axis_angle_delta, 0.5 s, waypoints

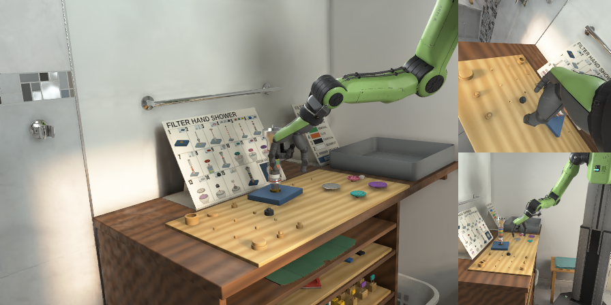R 439 -389 154, -4 -5 -100, 79 -61 0, 39, tips 15 9 125, 15 84 126, 6 44 74, -10 40 66. Base. Camera 877 575 427, -27 -94 -21, -96 29 -6

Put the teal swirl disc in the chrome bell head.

position: -4.1 8.0 -8.3; rotation: 0.18 -0.11 0.98 16.8; gripper: 3.9; thumb: 0.0 0.0 0.0; index: 0.0 0.0 0.0; middle: 0.0 0.0 0.0; ring: 0.0 0.0 0.0
base: 0.0 0.0 0.0
